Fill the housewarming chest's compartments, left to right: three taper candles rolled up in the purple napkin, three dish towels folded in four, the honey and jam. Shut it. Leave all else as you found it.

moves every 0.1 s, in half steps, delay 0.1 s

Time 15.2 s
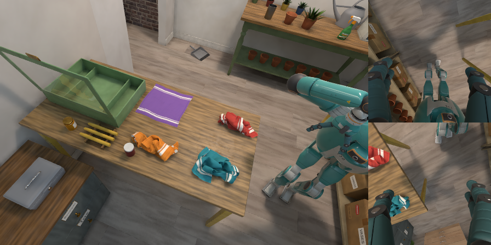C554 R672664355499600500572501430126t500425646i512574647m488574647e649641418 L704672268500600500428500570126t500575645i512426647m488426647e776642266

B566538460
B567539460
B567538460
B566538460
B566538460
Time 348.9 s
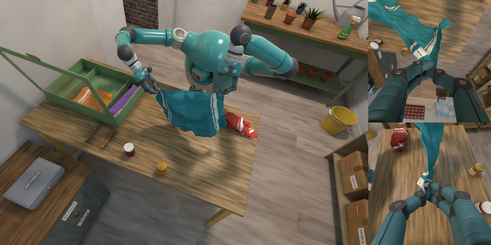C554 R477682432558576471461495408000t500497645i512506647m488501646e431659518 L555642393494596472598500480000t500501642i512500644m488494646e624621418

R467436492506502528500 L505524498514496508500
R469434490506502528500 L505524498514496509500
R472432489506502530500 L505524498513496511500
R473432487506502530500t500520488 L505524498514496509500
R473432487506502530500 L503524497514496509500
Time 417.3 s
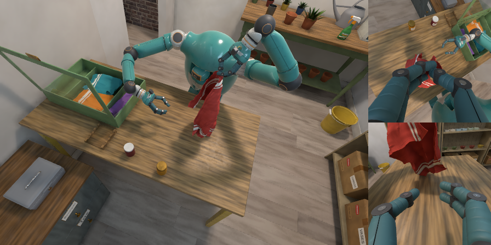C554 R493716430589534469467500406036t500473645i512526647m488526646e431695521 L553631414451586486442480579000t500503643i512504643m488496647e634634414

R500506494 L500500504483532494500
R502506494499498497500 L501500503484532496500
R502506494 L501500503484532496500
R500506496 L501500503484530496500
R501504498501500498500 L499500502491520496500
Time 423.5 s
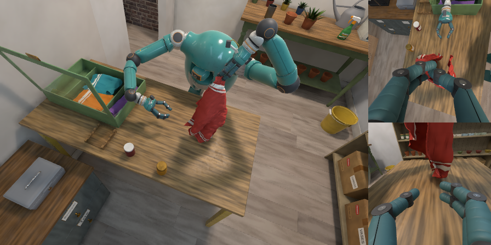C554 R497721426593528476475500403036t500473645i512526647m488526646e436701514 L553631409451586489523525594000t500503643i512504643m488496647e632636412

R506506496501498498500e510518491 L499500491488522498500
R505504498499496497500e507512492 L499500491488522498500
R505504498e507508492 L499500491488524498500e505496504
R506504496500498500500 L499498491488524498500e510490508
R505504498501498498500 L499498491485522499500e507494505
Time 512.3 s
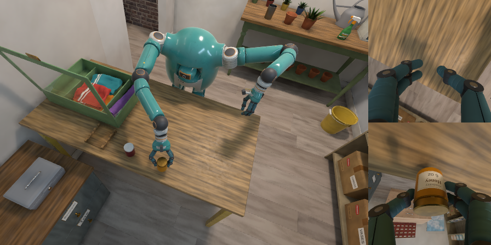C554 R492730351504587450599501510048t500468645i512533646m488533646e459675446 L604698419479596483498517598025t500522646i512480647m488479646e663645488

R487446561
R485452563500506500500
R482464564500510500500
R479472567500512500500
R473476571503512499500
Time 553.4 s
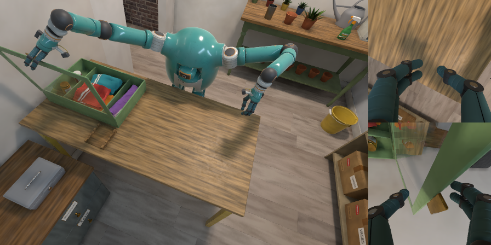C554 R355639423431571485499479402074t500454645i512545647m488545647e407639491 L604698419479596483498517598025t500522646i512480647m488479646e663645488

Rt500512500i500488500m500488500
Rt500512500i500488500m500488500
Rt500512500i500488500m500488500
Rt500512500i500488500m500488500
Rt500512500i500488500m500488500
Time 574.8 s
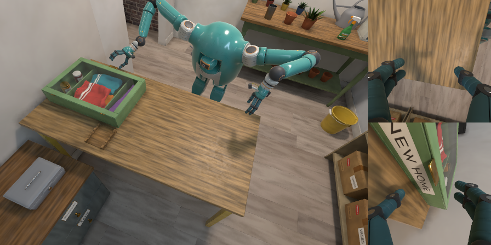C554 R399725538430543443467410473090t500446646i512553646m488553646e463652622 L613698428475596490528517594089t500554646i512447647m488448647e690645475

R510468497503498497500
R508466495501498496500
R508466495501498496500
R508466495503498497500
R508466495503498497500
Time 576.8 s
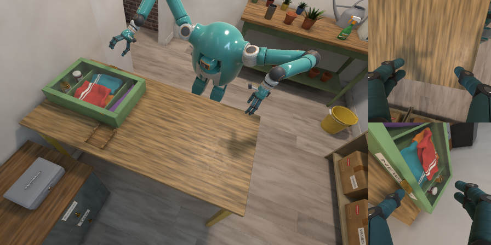C554 R409692527443561444457421457090t500446646i512553646m488553646e479619612 L613698428475596490528517594090t500554646i512447647m488447647e690645475

R511470483504496495500e502504507
R511470483507496494500e496510511
R512470481507496494500e489520517
R510474485504496495500e485524516
R507486492
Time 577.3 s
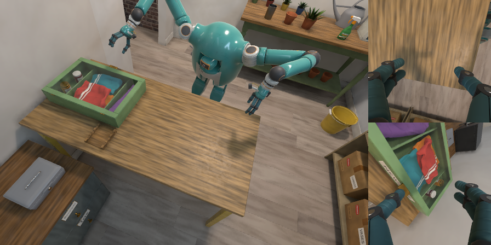C554 R412684523448566446455425452090t500446646i512553646m488553646e479622615 L613698428475596490528517594090t500554646i512447647m488447647e690645475

hold
hold
hold
hold
hold
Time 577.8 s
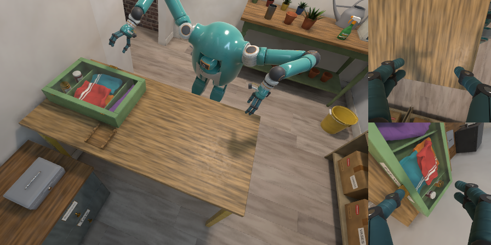C554 R413683522449567446454426451090t500446646i512553646m488553646e478623616 L613698428475596490528517594090t500554646i512447647m488447647e690645475

hold
hold
hold
hold
hold
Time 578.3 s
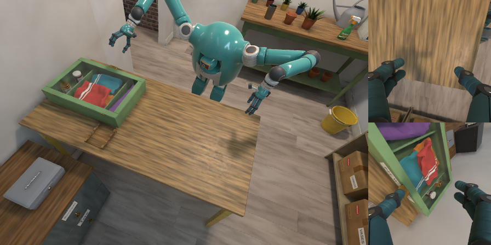C554 R413683522449567446454426451090t500446646i512553646m488553646e478623616 L613698428475596490528517594090t500554646i512447647m488447647e690645475

done
